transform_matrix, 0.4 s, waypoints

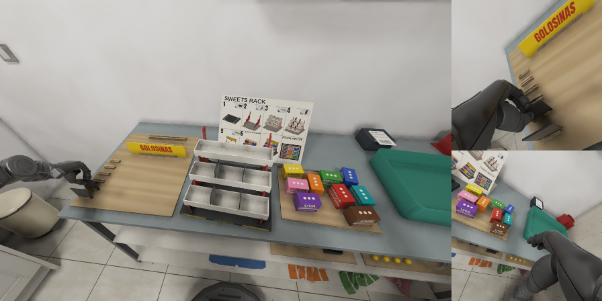R 166 -477 292, 0 0 -100, 95 -30 0, 96, tips 15 -12 123, 21 106 124, 4 106 125, -13 107 122, -28 104 102. L 435 620 60, 0 0 -100, -100 1 0, 0, tips 16 -42 123, 21 -55 123, 5 -56 122, -10 -40 66, -21 -39 60. Base. Camera 84 9 611, 73 7 -68, 9 -100 0
right matrix: 0.297 0.955 0.002 0.166 0.955 -0.297 -0.002 -0.477 -0.001 0.003 -1.000 0.292; gripper: 0.096; thumb: 0.015 -0.012 0.123; index: 0.021 0.106 0.124; middle: 0.004 0.106 0.125; ring: -0.013 0.107 0.122; little: -0.028 0.104 0.102
left matrix: -0.008 -1.000 -0.001 0.435 -1.000 0.008 0.002 0.620 -0.002 0.001 -1.000 0.060; gripper: 0.000; thumb: 0.016 -0.042 0.123; index: 0.021 -0.055 0.123; middle: 0.005 -0.056 0.122; ring: -0.010 -0.040 0.066; little: -0.021 -0.039 0.060
base: 0.000 0.000 0.000

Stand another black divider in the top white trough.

right matrix: 0.297 0.955 0.002 0.166 0.955 -0.297 -0.001 -0.477 0.000 0.002 -1.000 0.292
left matrix: -0.086 -0.996 0.000 0.435 -0.996 0.086 -0.007 0.620 0.007 -0.001 -1.000 0.063; thumb: 0.018 -0.056 0.117; index: 0.020 -0.049 0.121; middle: 0.005 -0.050 0.119; ring: -0.011 -0.040 0.066
